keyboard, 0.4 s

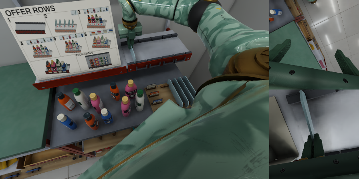R -23 423 568, -1 100 4, 97 0 26, 3. L -474 105 -103, -1 100 0, -40 0 -92, 110. Base. Head -41 56. Camera 1455, 0 83 55, 100 0 0

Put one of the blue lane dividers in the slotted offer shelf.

R> a1 f10 w2 k1 x3
